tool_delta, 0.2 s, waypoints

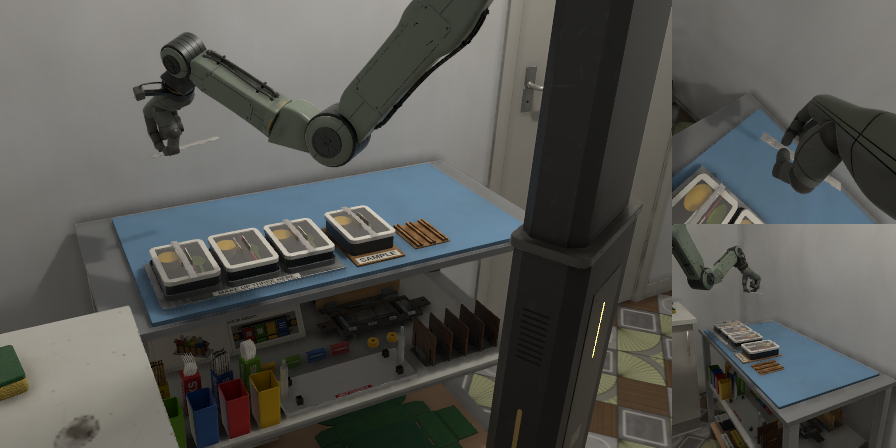R -366 533 1398, 5 100 -1, -59 3 81, 0, tips 23 42 129, 25 68 131, 8 54 76, -13 52 68. Base. Camera 1599, 0 45 89, 100 -1 0

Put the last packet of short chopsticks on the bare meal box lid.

R493489513501500518500t500504498i501496498m500500500r500500500
